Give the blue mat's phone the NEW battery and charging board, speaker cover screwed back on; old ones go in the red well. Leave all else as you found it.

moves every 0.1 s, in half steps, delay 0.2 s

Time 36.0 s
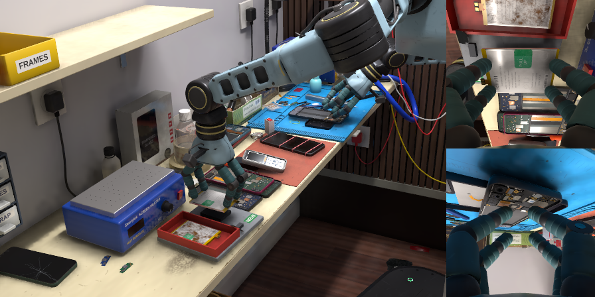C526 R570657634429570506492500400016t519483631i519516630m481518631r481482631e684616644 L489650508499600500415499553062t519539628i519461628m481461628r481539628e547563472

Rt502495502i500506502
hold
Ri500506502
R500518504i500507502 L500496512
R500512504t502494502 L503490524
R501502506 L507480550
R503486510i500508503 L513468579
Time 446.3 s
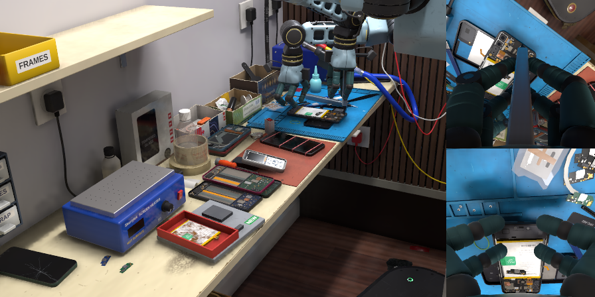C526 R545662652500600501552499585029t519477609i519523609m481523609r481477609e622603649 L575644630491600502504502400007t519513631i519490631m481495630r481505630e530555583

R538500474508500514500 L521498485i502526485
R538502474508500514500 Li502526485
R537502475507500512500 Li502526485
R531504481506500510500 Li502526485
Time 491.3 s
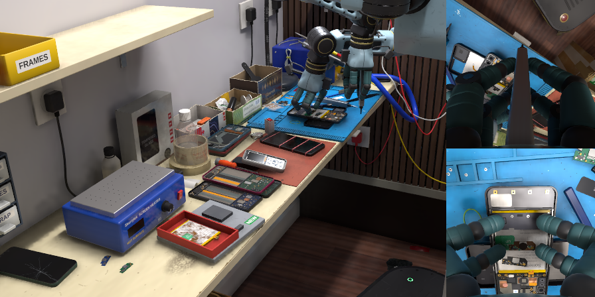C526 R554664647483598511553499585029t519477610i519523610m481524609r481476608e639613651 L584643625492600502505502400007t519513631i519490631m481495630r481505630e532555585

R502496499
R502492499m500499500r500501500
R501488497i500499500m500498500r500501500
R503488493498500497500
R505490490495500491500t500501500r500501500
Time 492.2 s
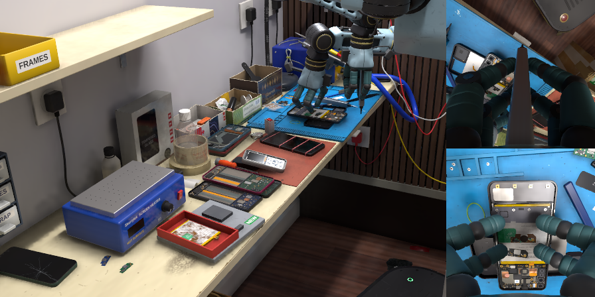C526 R556662645488599508553499585028t519478609i519522609m481522609r481478609e638612651 L584643625492600502505502400007t519513631i519490631m481495630r481505630e532555585

R511502484491500485500e480490498
R509500488493500488500
R508500493495500491500
hold
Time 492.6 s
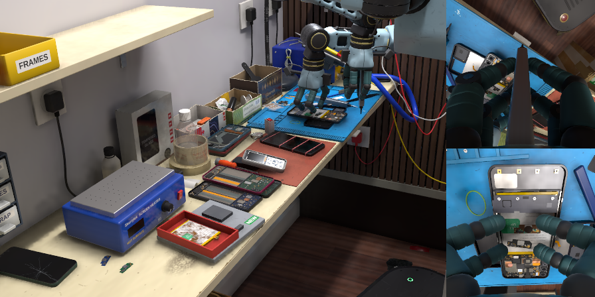C526 R558663642498600502553499585028t519478609i519522609m481522609r481478609e635611650 L584643625492600502505502400007t519513631i519490631m481495630r481505630e532555585

R503500498
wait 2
R502498499501502502500
R502500499502504503500
R503502501503510505500
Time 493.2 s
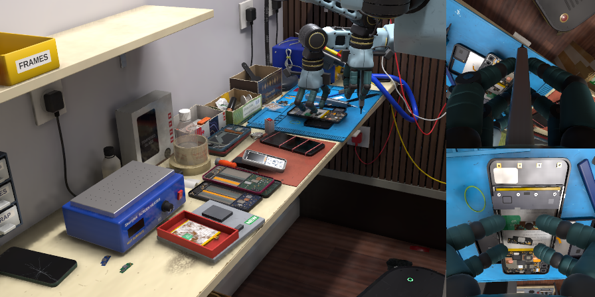C526 R558663642501600500553499585028t519478609i519522609m481522609r481478609e634610650 L584643625492600502505502400007t519513631i519490631m481495630r481505630e532554585

R503504501504514507500
R503504501507516508500
R502502499507516508500
R502502499507514508500
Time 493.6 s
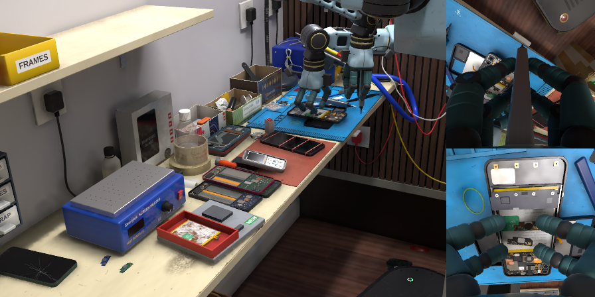C526 R558663642498600502557499582028t519478609i519522609m481522609r481478609e635611650 L584643625492600502505502400007t519513631i519490631m481495630r481505630e532554585

R502502499504512507500
hold
hold
hold
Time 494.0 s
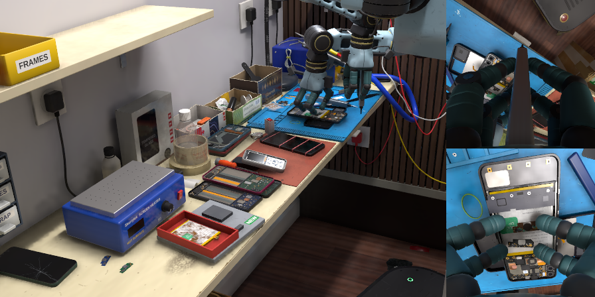C526 R558663642494600506563499577028t519478609i519522609m481522609r481478609e637613649 L584643625492600502505502400007t519513631i519490631m481495630r481505630e532554585

hold
R502500499
hold
R504500500
hold
R502502499
R502504499
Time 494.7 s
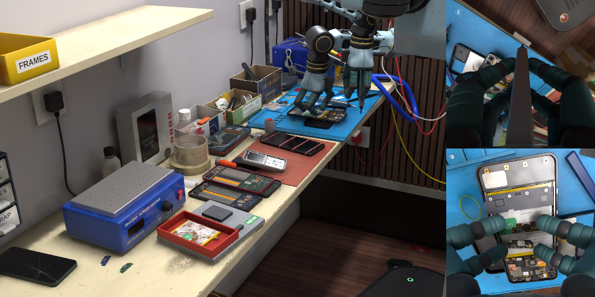C526 R559664643494600506565500576028t519478609i519522609m481522609r481478609e638613649 L584643625492600502505502400007t519513631i519490631m481495630r481505630e532554585

R502506499
R502508499
hold
hold
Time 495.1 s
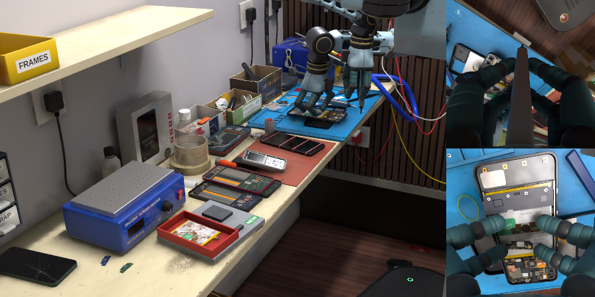C526 R559665643494600506565500576028t519478609i519522609m481522609r481478609e638613649 L584643625492600502505502400007t519513631i519490631m481495630r481505630e532554585

hold
Rt500505499i500495499m500495500r500505500
hold
Rt500505500i500495500
Rt500504500i500495500m500496501r500504501
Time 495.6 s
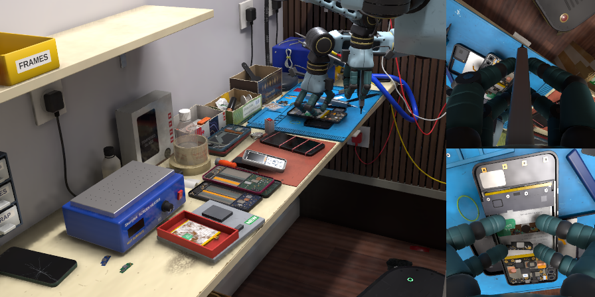C526 R559665643494600506565500576026t519479609i519521609m481521609r481479609e638613649 L584643625492600502505502400007t519513631i519490631m481495630r481505630e532554585

Rt500500499i500499500m500499500r500501500
Rt500501499i500498498m500496498r500504498
Rt500502498i500496496m500493496r500507496
Rt500504497i500494495m500492495r500508495
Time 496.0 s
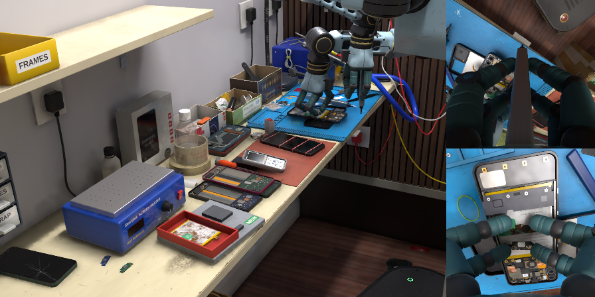C526 R559665643494600506565500576015t519484608i519516609m481518609r481482609e638613649 L584643625492600502505502400007t519513631i519490631m481495630r481505630e532554585

Rt500503498i500495497
Rt500501499i500498499
hold
hold
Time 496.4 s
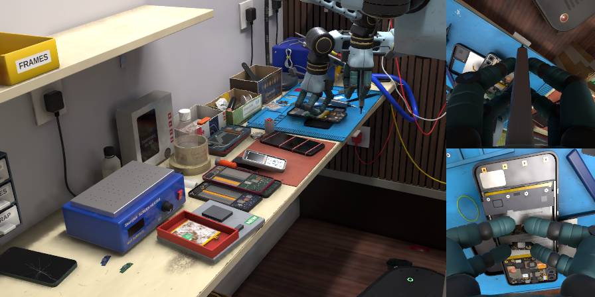C526 R559665643494600506565500576007t519488606i519511605m481518609r481482609e638613649 L584643625492600502505502400007t519513631i519490631m481495630r481505630e532554585

hold
hold
hold
hold
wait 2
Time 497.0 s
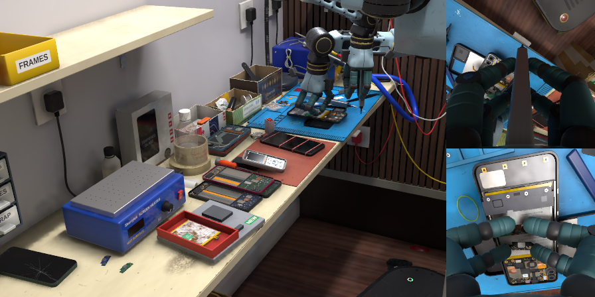C526 R559665643494600506565500576007t519487606i519510605m481518609r481482609e638613649 L584643625492600502505502400007t519513631i519490631m481495630r481505630e532554585

hold
hold
hold
hold
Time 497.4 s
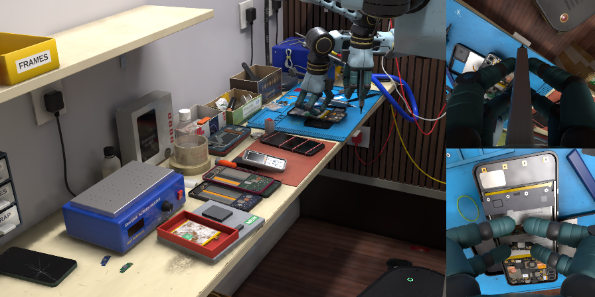C526 R559665643494600506565500576007t519487606i519510605m481518609r481482609e638613649 L584643625492600502505502400007t519513631i519490631m481495630r481505630e532554585

hold
hold
Li501524487
hold
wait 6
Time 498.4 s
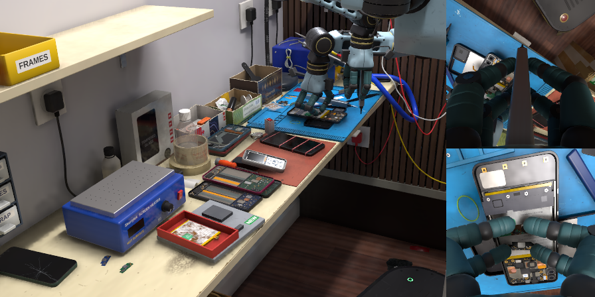C526 R559665643494600506565500576007t519487606i519510605m481518609r481482609e638613649 L584643625492600502505502400007t519513631i519490631m481495630r481505630e532554585

hold
hold
hold
hold
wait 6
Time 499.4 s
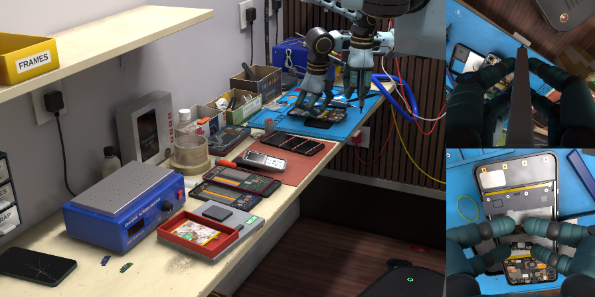C526 R559665643494600506565500576007t519487606i519510605m481518609r481482609e638613649 L584643625492600502505502400007t519513631i519490631m481495630r481505630e532554585

hold
hold
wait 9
R501500497
R502498499
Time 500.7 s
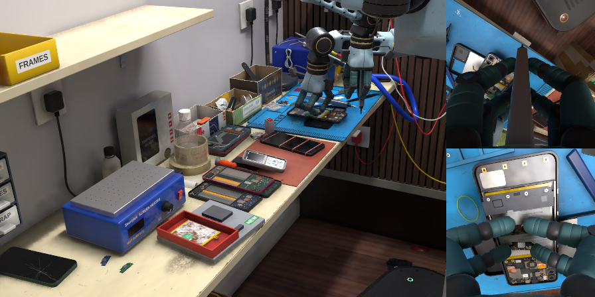C526 R559665643494600506565500576007t519487606i519510605m481518609r481482609e638613649 L584643625492600502505502400007t519513631i519490631m481495630r481505630e532554585

R502494499
R502492499
R502488499 Li501525486
R500486500
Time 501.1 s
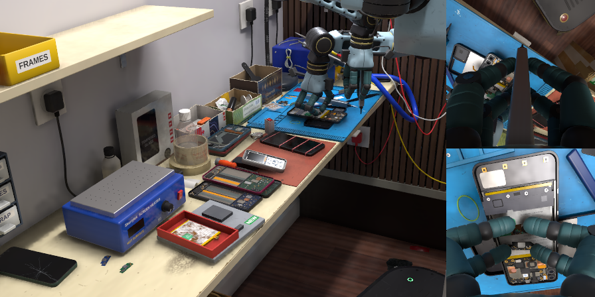C526 R559665643494600506565500576007t519487606i519510605m481518609r481482609e638613649 L584643625492600502505502400007t519513631i519490631m481495630r481505630e532555585

R500486500
R500488500
R501492497
R502494499
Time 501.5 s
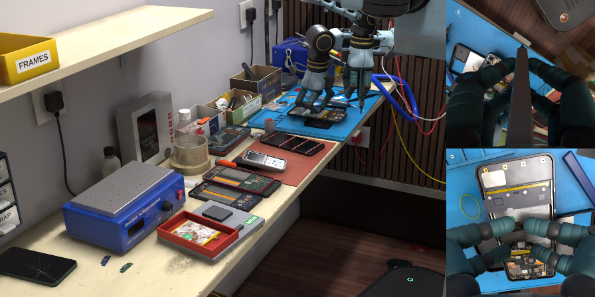C526 R559663643494600506565500576007t519487606i519510605m481518609r481482609e638613649 L584643625492600502505502400007t519513631i519490631m481495630r481505630e532554585

hold
R502498499
hold
hold
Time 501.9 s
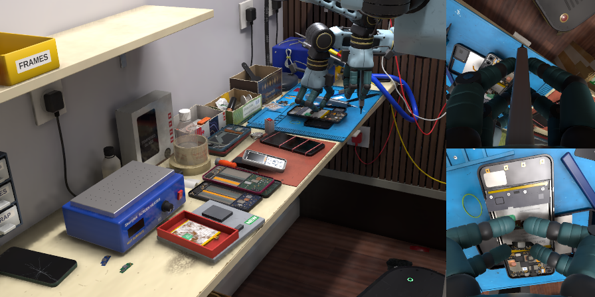C526 R559662643494600506565500576007t519487606i519510605m481518609r481482609e638613649 L584643625492600502505502400007t519513631i519490631m481495630r481505630e532554585

R497498502
R491498508500498500500
R483496518500494500500
R475498525500492500500 L498500501
R468496531500490500500 L488500507
R464496533500490500500 L473500514
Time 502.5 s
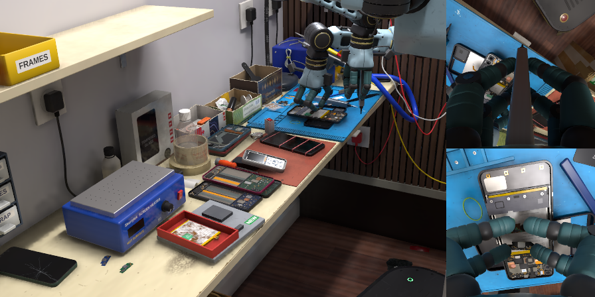C526 R558662644494600506564500577007t519487606i519510605m481518609r481482609e637612649 L584643625492600502505502400007t519513631i519490631m481495630r481505630e532554585

R461494536501488502500 L456500524
R462496535501488502500 L442502531
R464498533501488502500 L436504534
R468502531501490502500 L438506533501502502500i501525486
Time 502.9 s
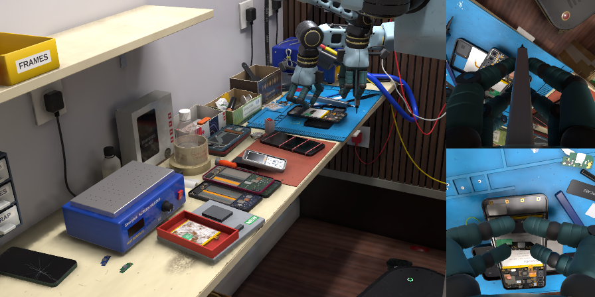C526 R552661650494600505559499581007t519487606i519510605m481518609r481482609e632609650 L580643627492600502505502400007t519513631i519490631m481495630r481505630e530555584

R474506523501492502500 L453510526i501525486
R483508515 L468514517i501525486
R491508505 L484518508i501525486
R497508499 L495520503i501525486
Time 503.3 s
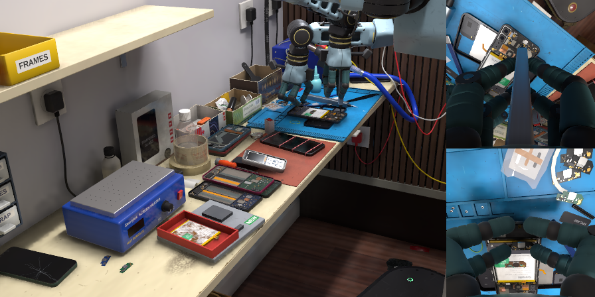C526 R546662655494600505554500584007t519487606i519510605m481518609r481482609e626605650 L570644633492600502504502400007t519513631i519490631m481495630r481505630e528555582

R499506498 L500518500i501525486
L503516501i501525486
L503512498i501525486
L503512498i501525487
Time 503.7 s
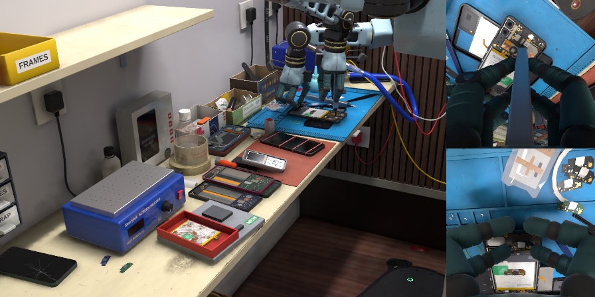C526 R545663656493600505553500585007t519487606i519510605m481518609r481482609e625605650 L568647634492600502504502400007t519513631i519490631m481495630r481505630e528557582

Li501525487
Li501525486
Li501525486
Li501525487
Li501524487
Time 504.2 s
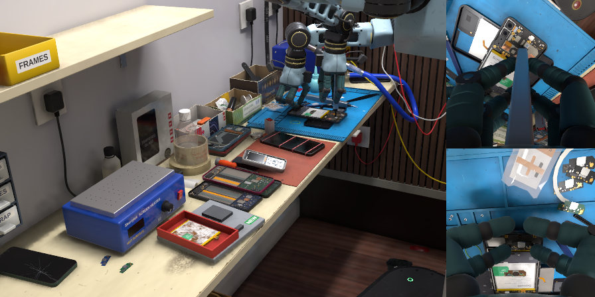C526 R545663656493600505553499585007t519487606i519510605m481518609r481482609e625605650 L568648634492600502504503400007t519513631i519490631m481495630r481505630e528558582

Li501525487
Li501525487
Li501525487
Li501525487
Li501525487
Li501525487
R503500501 Li501525487
R504502500 Li501525487
Li501525487
R504504500 Li501525487
R503506501 Li501525487
Li501525486
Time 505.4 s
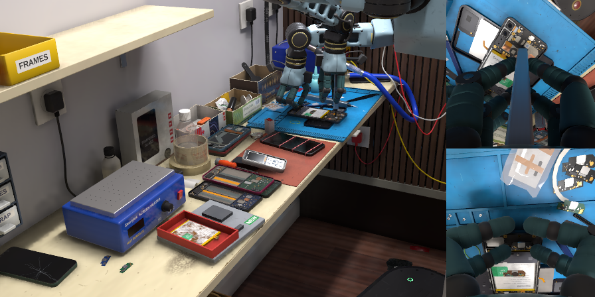C526 R545664656493600505553499585007t519487606i519510605m481518609r481482609e625605650 L568648634492600502504503400007t519513631i519490631m481495630r481505630e528558582

R502504499 Li501525486
Li501525487
hold
hold
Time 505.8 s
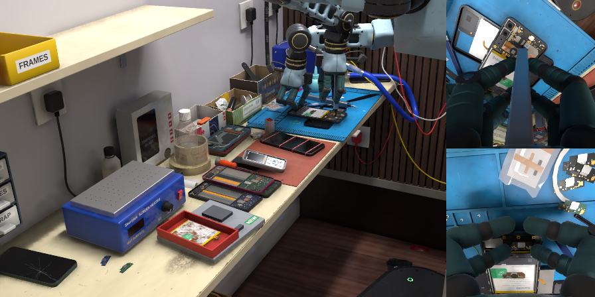C526 R545665656493600505553499585007t519487606i519510605m481518609r481482609e625605650 L568648634492600502504503400007t519513631i519490631m481495630r481505630e528558582

hold
hold
R501500502
R499500503
hold
R498500501
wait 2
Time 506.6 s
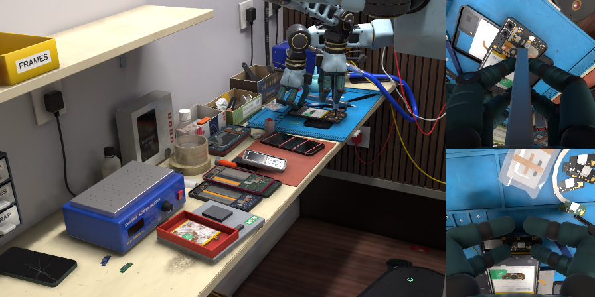C526 R545665656493600505553499585007t519487606i519510605m481518609r481482609e625605650 L568648634492600502504503400007t519513631i519490631m481495630r481505630e528558582

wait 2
R500500500
hold
R500502500
R500506500
R500508500
R502510499
R502510499
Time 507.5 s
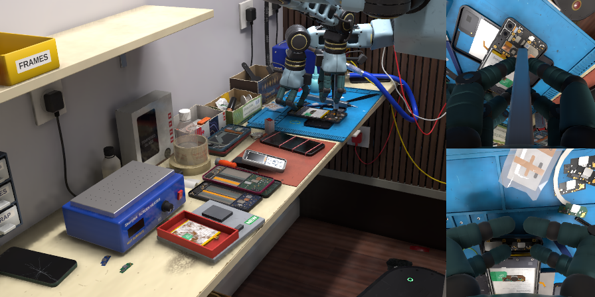C526 R545666656493600505553500585007t519487606i519510605m481518609r481482609e625605649 L568648634492600502504503400007t519513631i519490631m481495630r481505630e528558582

R502510499
hold
hold
hold
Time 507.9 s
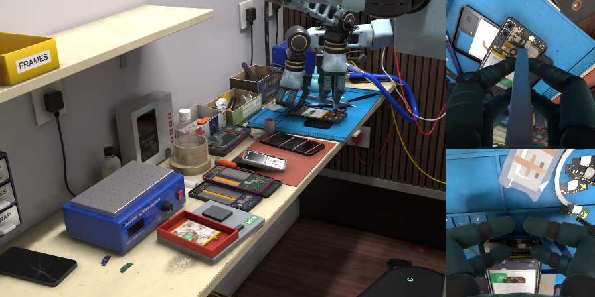C526 R545666656493600505553500585007t519487606i519510605m481518608r481482608e625605649 L568648634492600503504503400007t519513631i519490631m481495630r481505630e528558582

R502506499
R502504499
R502500499e500498507
R503498498
hold
R503498498
R503498498
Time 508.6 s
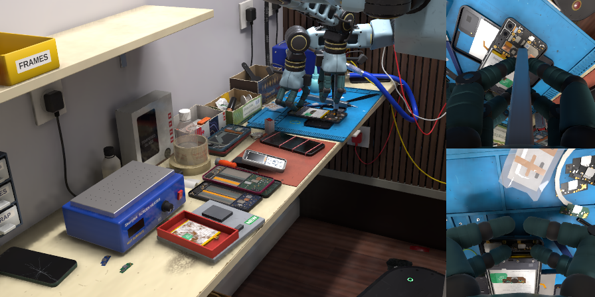C526 R545666656493600505553499585007t519487606i519510605m481518608r481482608e625605650 L568648634492600502504503400007t519513631i519490631m481495630r481505630e528558582

hold
hold
hold
hold
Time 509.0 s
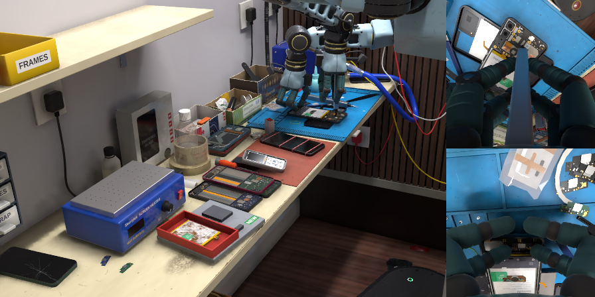C526 R545666656493600505553499585007t519487606i519510605m481518608r481482608e625605650 L568648634493600502504503400007t519513631i519490631m481495630r481505630e528558582

R502502499
hold
R503504501
hold
R503504501
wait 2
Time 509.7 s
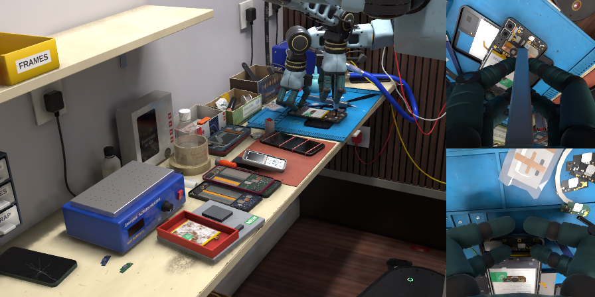C526 R545666656493600505553500585007t519487606i519510605m481518608r481482608e625605650 L568648634493600502504503400007t519513631i519490631m481495630r481505630e528558582

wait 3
Rt500497503i500505504m500497501r500503501
hold
Rt500495502i500507503m500499501r500501501
Rt500497501i500504502
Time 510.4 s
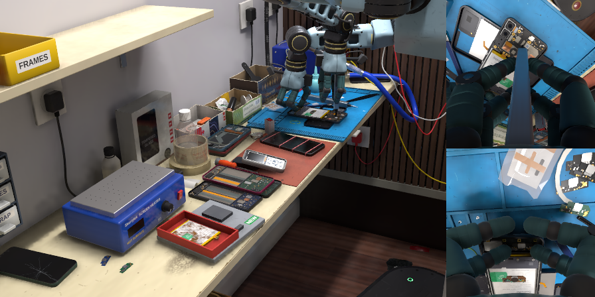C526 R545666656493600505553500585008t519487607i519511605m481518608r481482608e625605650 L568648634493600502504503400007t519513631i519490631m481495630r481505630e528558582

Rt500496500i500505501m500501500r500499500
R502504499
Rt500498500
Rm500502501r500499501
